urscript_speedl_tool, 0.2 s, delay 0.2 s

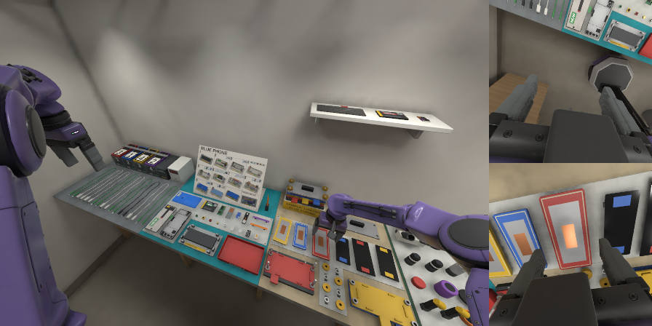R 356 689 385, 0 100 0, 94 0 -34, 82. L -479 296 390, 0 100 0, 98 0 -21, 94. Base. Camera 765, 0 60 80, 100 0 0

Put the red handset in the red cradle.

speedl(in_tool([0.003, 0.001, 0.100, 0.00, 0.00, 0.00]), a=5) # right
rq_move(33) # right
speedl(in_tool([0.000, 0.000, 0.000, 0.00, 0.00, 0.00]), a=5) # left
rq_move(0) # left
set_base([0.000, 0.000, 0.00])
